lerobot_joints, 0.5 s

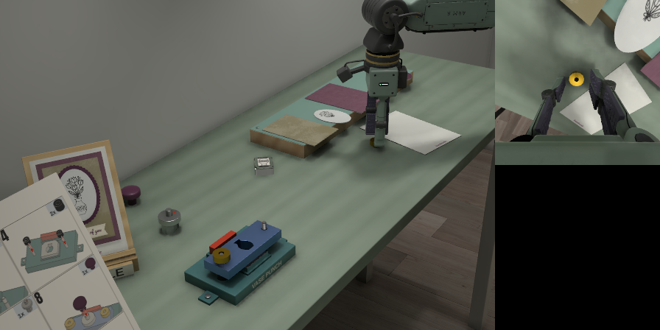R joints 78 92 -82 134 -82 94 18, 560 -65 31, 0 0 -100, 62 -78 0, 43. Torso joints 587. Base. Camera -106 1023 660, 60 -64 -48, -74 -67 -4
{"j1.pos": 78.4, "j2.pos": 92.5, "j3.pos": -81.6, "j4.pos": 134.5, "j5.pos": -82.4, "j6.pos": 94.1, "j7.pos": 17.9, "grip.pos": 35, "t1.pos": 587.1, "forward.pos": 0.0, "left.pos": 0.0, "turn_left.pos": 0.0}

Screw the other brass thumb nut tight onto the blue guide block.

{"j1.pos": 78.3, "j2.pos": 91.8, "j3.pos": -83.4, "j4.pos": 134.7, "j5.pos": -84.2, "j6.pos": 93.2, "j7.pos": 18.2, "grip.pos": 35, "t1.pos": 587.1, "forward.pos": -0.2, "left.pos": 0.1, "turn_left.pos": 0.0}
